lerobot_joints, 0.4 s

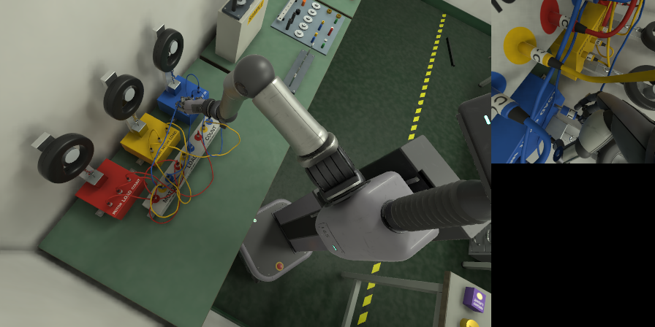R joints 141 54 -55 106 -19 59 -59, 241 -651 110, -10 -87 -49, 99 -12 0, 41, tips 12 3 98, 12 76 98, 5 38 63, -8 34 55. Torso joints 813. Base. Camera 427 -128 891, -31 -24 -92, -86 48 17
{"j1.pos": 140.8, "j2.pos": 54.4, "j3.pos": -54.7, "j4.pos": 106.5, "j5.pos": -19.1, "j6.pos": 59.4, "j7.pos": -58.8, "grip.pos": 50, "thumb_x.pos": 12.3, "thumb_y.pos": 3.5, "thumb_z.pos": 97.5, "index_x.pos": 12.0, "index_y.pos": 75.5, "index_z.pos": 98.3, "middle_x.pos": 4.5, "middle_y.pos": 37.6, "middle_z.pos": 63.1, "ring_x.pos": -8.5, "ring_y.pos": 33.9, "ring_z.pos": 55.2, "t1.pos": 813.3, "forward.pos": 0.0, "left.pos": 0.0, "turn_left.pos": 0.0}

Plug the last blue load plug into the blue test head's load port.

{"j1.pos": 140.6, "j2.pos": 54.4, "j3.pos": -54.3, "j4.pos": 106.2, "j5.pos": -18.7, "j6.pos": 59.1, "j7.pos": -59.2, "grip.pos": 35, "thumb_x.pos": 13.3, "thumb_y.pos": 12.5, "thumb_z.pos": 90.5, "index_x.pos": 12.9, "index_y.pos": 65.5, "index_z.pos": 91.3, "middle_x.pos": 4.7, "middle_y.pos": 36.7, "middle_z.pos": 63.1, "ring_x.pos": -8.5, "ring_y.pos": 33.9, "ring_z.pos": 55.3, "t1.pos": 813.4, "forward.pos": -0.1, "left.pos": 0.0, "turn_left.pos": 0.0}
